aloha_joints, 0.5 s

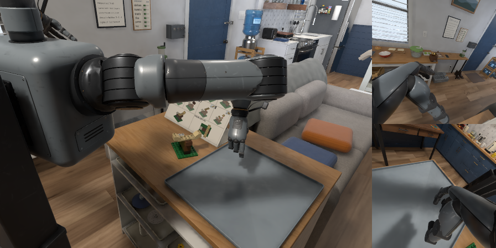R joints 65 79 -86 98 98 -88 -149, 485 -424 114, 23 -10 -97, -97 -4 -22, 27, tips 17 16 108, 27 76 109, 6 44 75, -13 40 67. L joints -28 78 64 134 -111 84 -73, 440 349 467, 66 -33 -67, -41 -91 5, 96, tips 17 13 122, 29 -106 123, 6 -107 125, -18 -107 121. Torso joints 754. Base. Camera -263 -501 617, 81 34 -48, 41 -91 4
[-0.483, 1.361, 1.120, 2.343, -1.936, 1.467, -1.272, 1.00, 0.017, 0.013, 0.122, 0.029, -0.106, 0.123, 0.006, -0.107, 0.125, -0.018, -0.107, 0.121, 1.141, 1.383, -1.497, 1.712, 1.715, -1.539, -2.605, 0.28, 0.017, 0.016, 0.108, 0.027, 0.076, 0.109, 0.006, 0.044, 0.075, -0.013, 0.040, 0.067, 0.754, 0.000, 0.000, 0.000]

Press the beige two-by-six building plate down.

[-0.484, 1.359, 1.119, 2.342, -1.936, 1.465, -1.274, 1.00, 0.017, 0.013, 0.122, 0.029, -0.106, 0.124, 0.006, -0.107, 0.125, -0.018, -0.107, 0.121, 1.172, 1.365, -1.479, 1.808, 1.701, -1.584, -2.567, 0.28, 0.017, 0.016, 0.108, 0.027, 0.076, 0.109, 0.006, 0.043, 0.074, -0.013, 0.040, 0.067, 0.754, 0.000, 0.000, 0.000]
